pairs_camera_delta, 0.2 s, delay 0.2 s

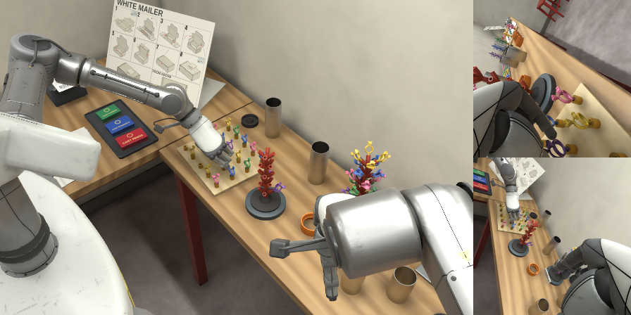R 131 143 659, 4 71 71, 10 -71 70, 104, tips 9 -10 133, 25 112 135, 7 113 135, -11 113 131. L -42 9 1278, 39 45 80, -55 -59 59, 15, tips 15 -29 134, 16 -73 136, 7 -47 80, -11 -43 71. Base. Camera 960, -3 -71 -71

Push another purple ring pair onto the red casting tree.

R: position x=+0 y=+0 z=+0 thumb thumb_x=+0 thumb_y=+0 thumb_z=+0 index index_x=+0 index_y=+0 index_z=+0 ring ring_x=+0 ring_y=+0 ring_z=+0 | L: position x=+0 y=+2 z=+1 rotation rx=+0.0 ry=-0.2 rz=+0.1 grip=-1 thumb thumb_x=+0 thumb_y=+0 thumb_z=+0 index index_x=+0 index_y=+2 index_z=+0 middle middle_x=+0 middle_y=+0 middle_z=+0 ring ring_x=+0 ring_y=+0 ring_z=+0 | base forward=+0 left=+0 turn_left=+0.0
